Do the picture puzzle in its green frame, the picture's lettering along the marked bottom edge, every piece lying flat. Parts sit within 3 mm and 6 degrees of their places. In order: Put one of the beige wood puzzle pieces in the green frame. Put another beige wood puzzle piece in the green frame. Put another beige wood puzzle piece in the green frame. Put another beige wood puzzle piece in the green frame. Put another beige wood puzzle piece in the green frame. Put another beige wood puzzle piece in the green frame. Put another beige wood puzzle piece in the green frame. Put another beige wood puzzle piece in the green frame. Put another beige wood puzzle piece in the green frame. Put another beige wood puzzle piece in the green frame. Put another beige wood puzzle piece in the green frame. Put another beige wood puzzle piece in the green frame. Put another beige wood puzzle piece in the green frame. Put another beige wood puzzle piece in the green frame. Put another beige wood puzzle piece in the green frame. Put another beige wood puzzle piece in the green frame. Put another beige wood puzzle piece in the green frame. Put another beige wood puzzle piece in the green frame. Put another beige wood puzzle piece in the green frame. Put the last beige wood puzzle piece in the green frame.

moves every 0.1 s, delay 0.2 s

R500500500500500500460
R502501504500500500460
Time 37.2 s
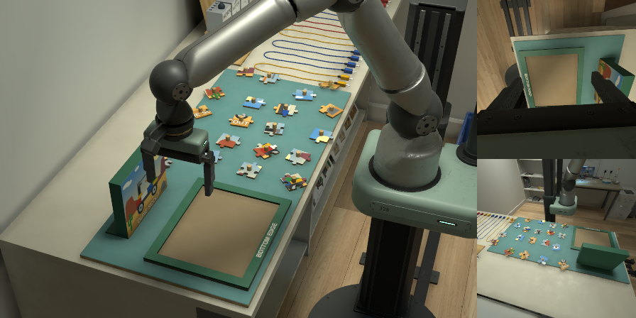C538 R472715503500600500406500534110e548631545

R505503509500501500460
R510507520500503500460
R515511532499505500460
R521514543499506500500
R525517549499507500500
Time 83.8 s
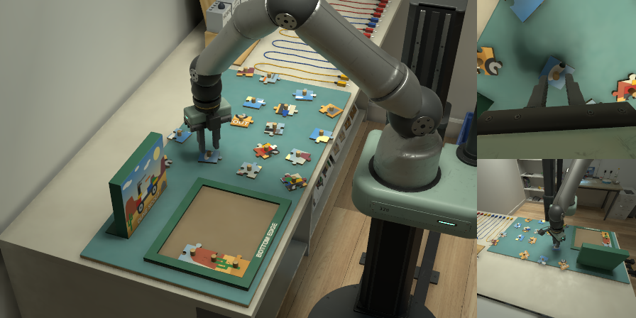C538 R480770603500600500589500545028e525648558

hold
R500501500
hold
hold
R500500500500500500472
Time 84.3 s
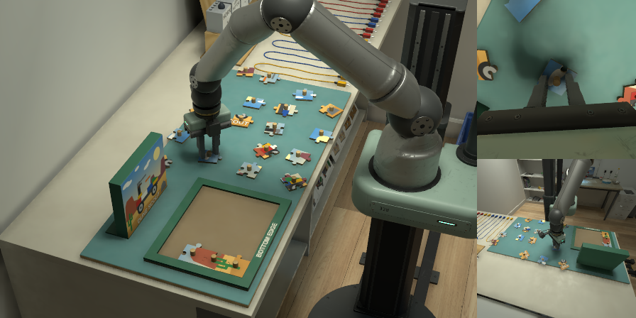C538 R480773603500600500589500545028e524649559

hold
hold
hold
R500499500
R500493500
R500486499
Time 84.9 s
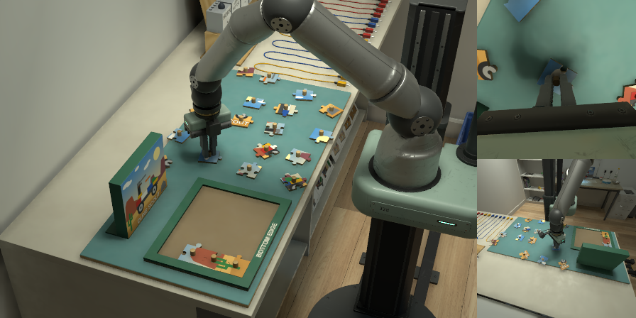C538 R480773603500600500589500545011e524649559

R501481493500501500500
R502479485
R500484470500502500500e513489476
R498491456500503499500
R494496445500504499500
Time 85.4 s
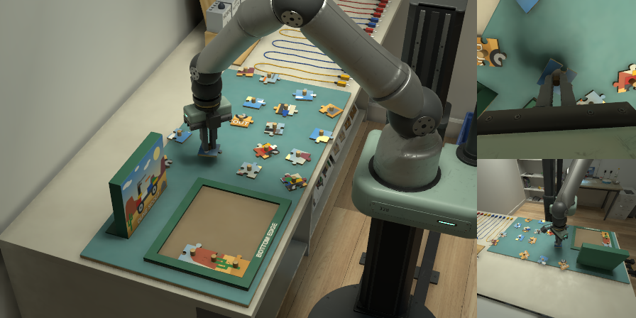C538 R481764595499600500590501543011e530643552

R491499439500505500500
R488500436500505500500
R485500436500504500500
R484500438500504500500
R483500438500505500500
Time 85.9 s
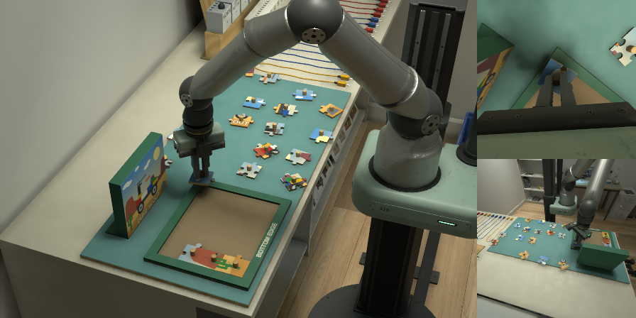C538 R475763562500600500594500535011e536643533

R482500437499505501500
R482501439499504501500
R483502445500504500500
R485503453500504500500
R489507467
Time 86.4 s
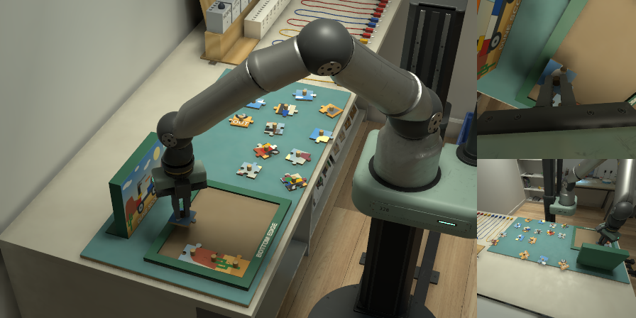C538 R466763528500600500596500527011e538651516

R494511481499501500500
R497513492
R499512498
R500507500
hold
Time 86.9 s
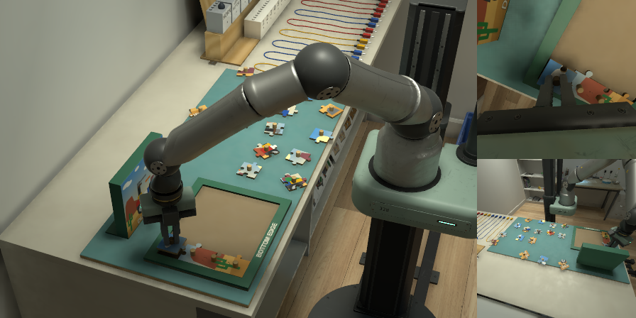C538 R463769518500600500597500524011e536657511

hold
R500500501
R500501500
R500502500
R500503500
R500504500
R500505500
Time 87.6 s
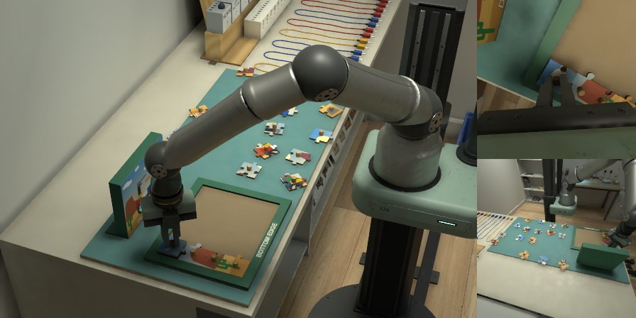C538 R463770518500600500597500524011e535658511

R500505500
hold
hold
hold
R500500499500500500517
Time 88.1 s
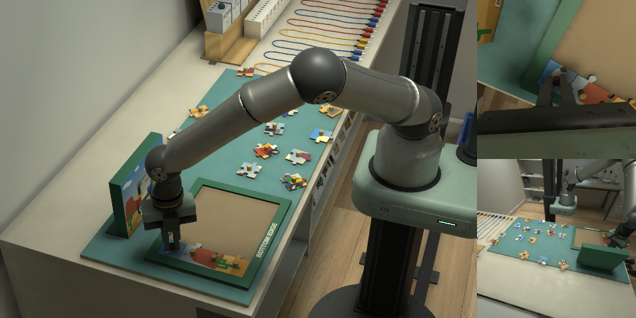C538 R463772518500600500597500524011e535659511

hold
R500500500
hold
R500496500
R500489500
R502485503500501500500
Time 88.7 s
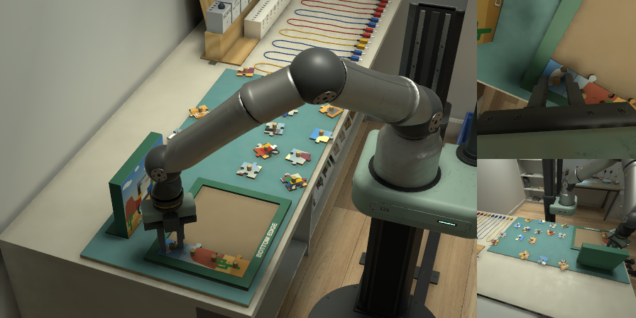C538 R463772517500600500597500524028e535658511

R504484509500503500500
R508487520500506500500
R513491532500510500500
R517495542500513500500
R519498550500515500500
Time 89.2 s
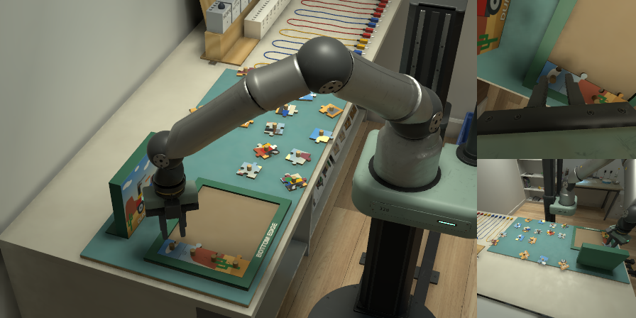C538 R466764524500600500598500517028e538652514

R520500554500516500500
R519500556500516500500e497493517
R516500557501516499500e494496517
R513500557501517499500e490497520
R509500558500517500500e487500523
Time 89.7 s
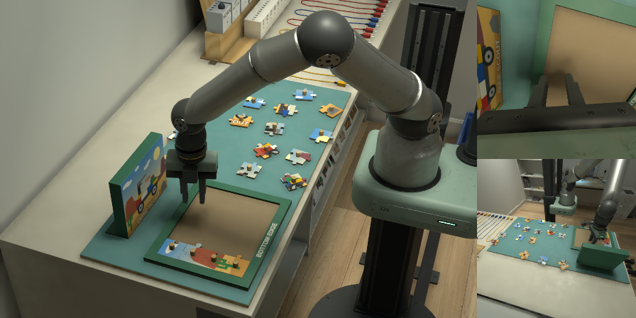C538 R476764553500600499599500488028e537646525

R505500558500516500500
R496500557500516500500
R484500554500517500500
R470500545501514500500
R456500532501510500500
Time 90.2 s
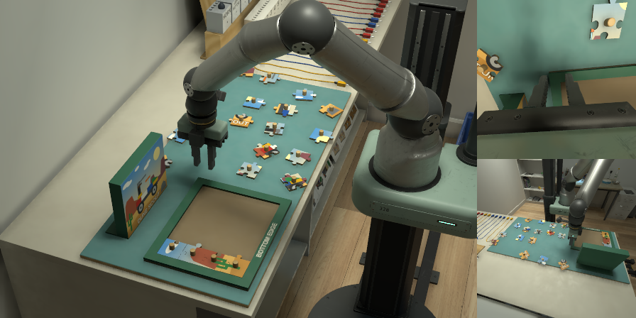C538 R477763585500600499590500456028e527650538

R451501518500506500500
R453502507
R462503499
R474505497
R486508497
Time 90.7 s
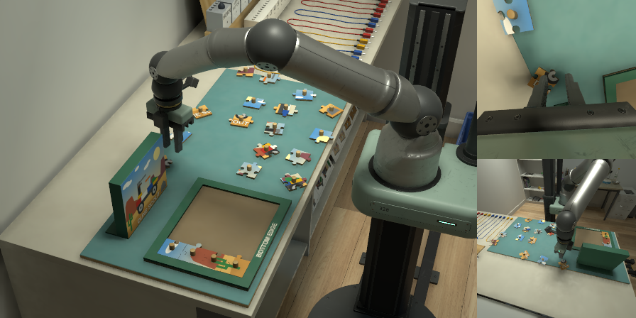C538 R453764597501600500583499445028e514666546

R495511499
R499510499
hold
hold
R500500500
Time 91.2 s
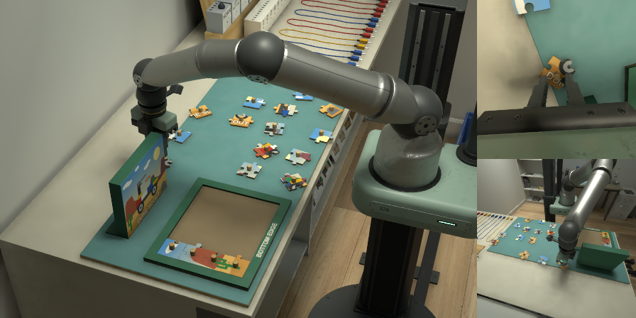C538 R448769596500600500583500445028e512670547

hold
R500503500
R500508499
R500511499
R500510500
R500507500
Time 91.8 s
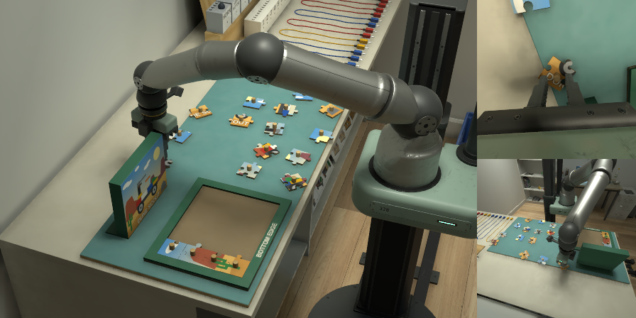C538 R448771596500600500583500445028e511671547

R500503500
hold
hold
R500500500500500500473
hold
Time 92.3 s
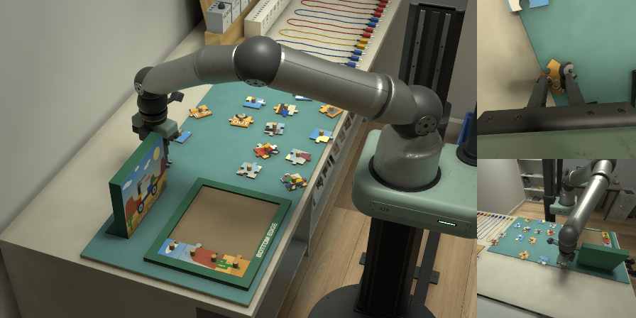C538 R448773596500600500584500445028e510672547

hold
hold
R500496500
R500489500
R503483502
R508480505
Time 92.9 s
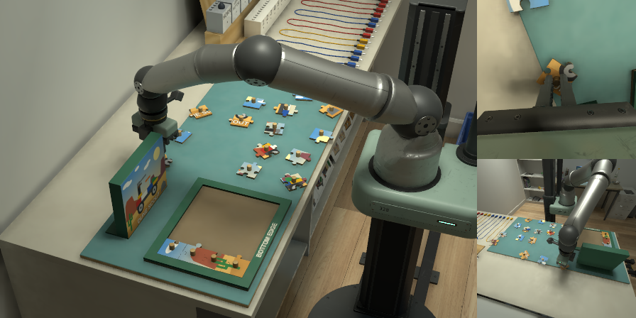C538 R448771596500600500583500445011e511671547

R518481509
R532487514
R543493512500498500500
R552497504500495500500e521472494
R555499490500484499500e526469491
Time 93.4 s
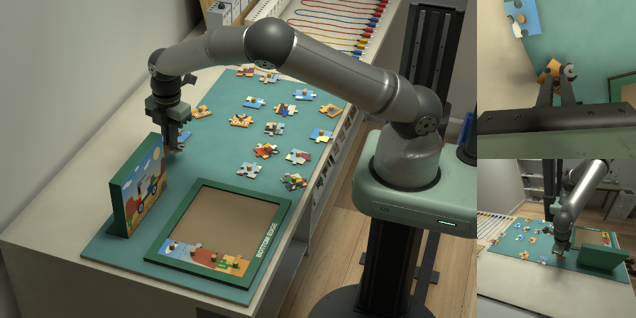C538 R461763602499600500584500446011e518659547

R550500474501468499500
R542500461501458499500
R534500451500455499500
R527500447500455499500
R522500444500456499500
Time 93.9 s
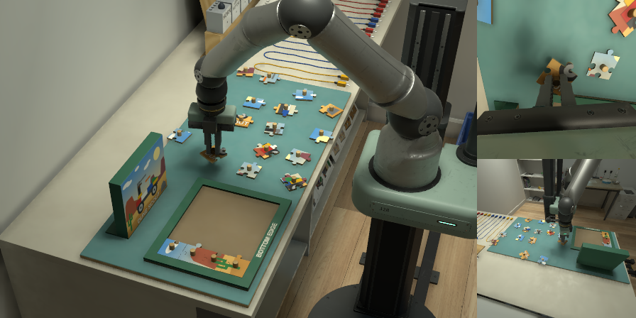C538 R487763586499600500600501504011e535641543

R518500443500456499500
R515500442500456500500
R512500442499456500500
R510500442499456499500
R509500441500456499500
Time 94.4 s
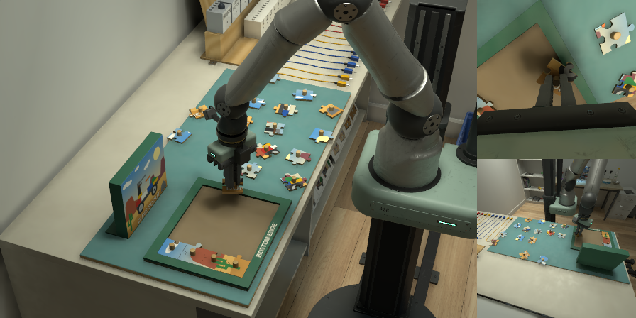C538 R497763554500600500562500579011e550632537

R508500440500456500500
R506500444499459500500
R504502450499463500500
R504505461500471500500
R502509475500482500500
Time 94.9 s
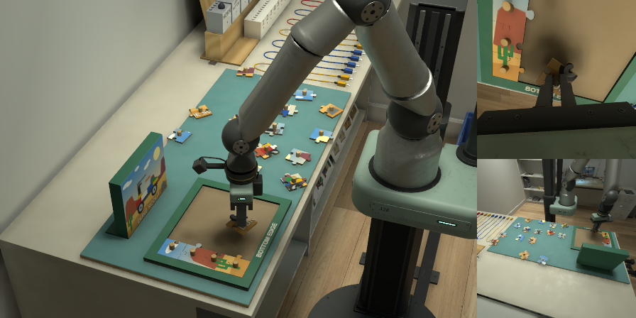C538 R502763523500600500485500599011e555632531

R501512487499491500500
R500513496
R500510500500499500500
hold
hold
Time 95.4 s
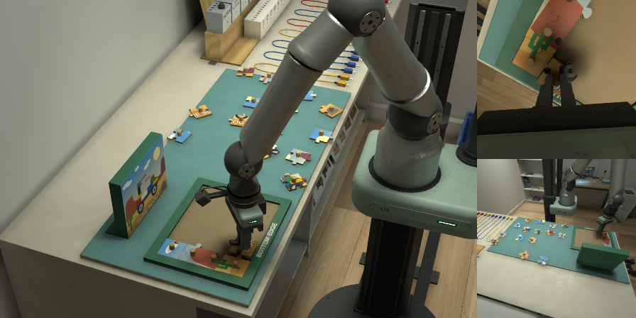C538 R502769516500600500467500594011e551635527

R500500500
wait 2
R500501500
R499503500
R499504500
R500505500
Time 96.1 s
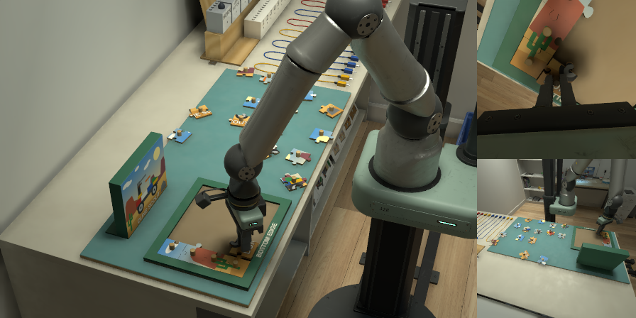C538 R502770516500600500467500594011e550636527

R500505500
R500504500
hold
hold
R501500500500500500517
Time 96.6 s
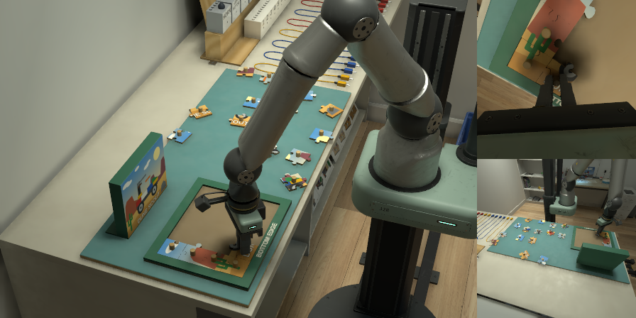C538 R502772516500600500467500594011e549637526

hold
R500500500
hold
R500496500
R500489500
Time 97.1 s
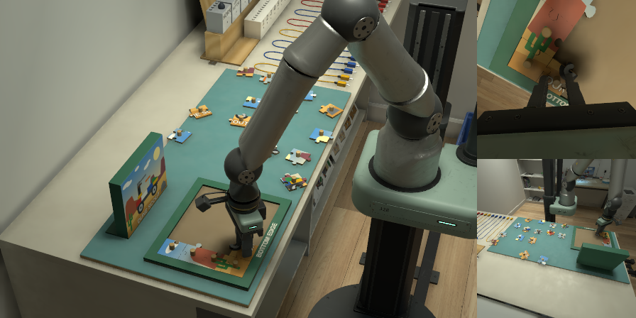C538 R502772516500600500467500594028e549636526

R501485503500502500500
R501485509500505500500
R503487521500512500500
R506491534500520500500
R508495546500526500500
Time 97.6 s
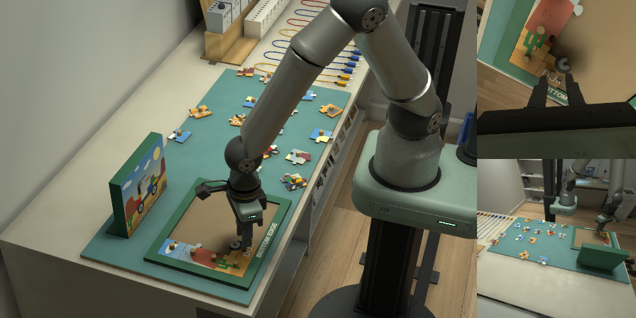C538 R503765520500600500476500597028e554632530

R509499554500531500500
R510500558500533500500
R510500559501534500500
R510500558501534500500
R510500558500534500500
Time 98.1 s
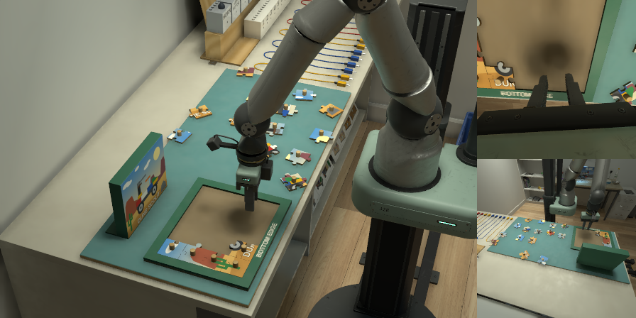C538 R508764550500600500535500594028e555628540

R511500559500534500500
R511500559500534500500
R511500558500534499500
R510500558500533499500
R509501555501531500500
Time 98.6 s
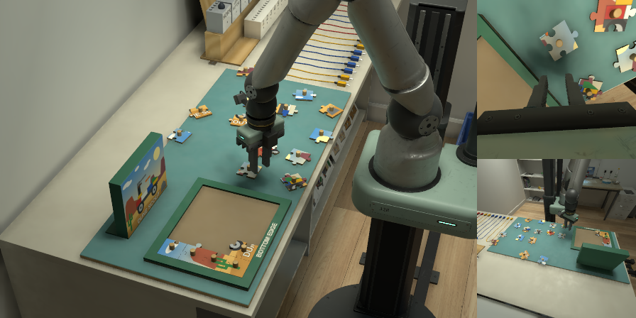C538 R513763583500600499586501552028e551629552

R508502549501528500500
R507503538501522500500
R504505525500515500500
R502508513500508500500
R501511505
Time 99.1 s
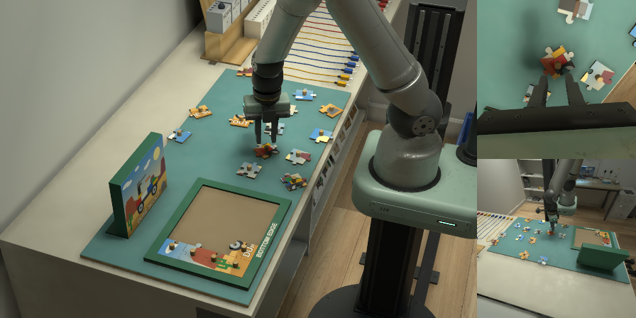C538 R517765607500600499600500507028e543633560

R500510501
hold
hold
hold
R500506500
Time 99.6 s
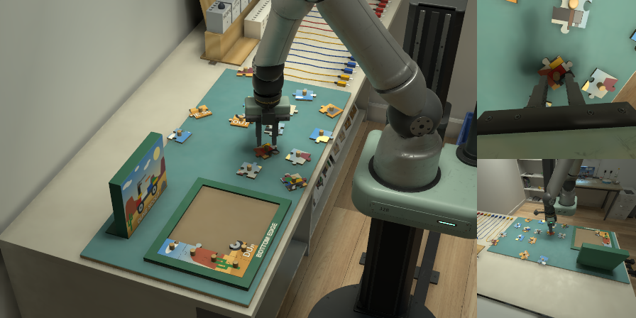C538 R517769608500600500600500504028e540635563

R500511500
R500511500
R500508499
R500505500
hold
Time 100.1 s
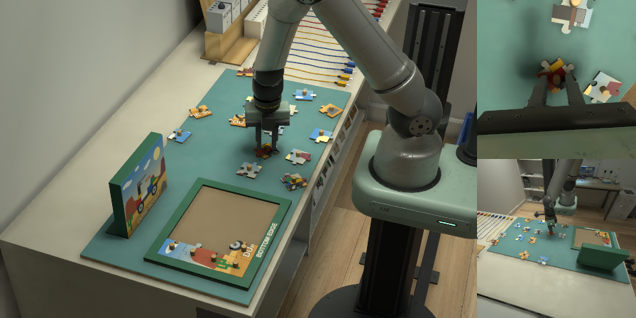C538 R518773608500600500600500504028e537637565

R500500500
hold
R500500500500500500472
hold
hold
hold
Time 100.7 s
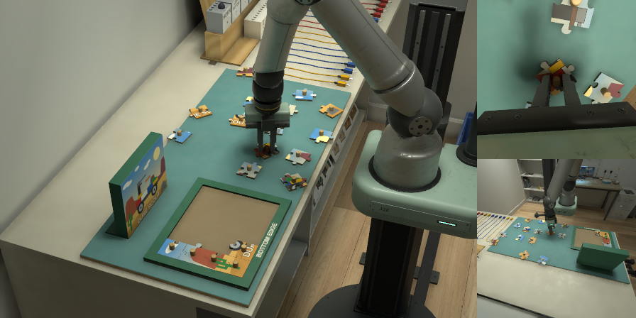C538 R517773608500600500600500504011e537638565

R500498500
R500492500
R500486499
R499481494500499500500
R496480486500497500500
R492485474500495500500
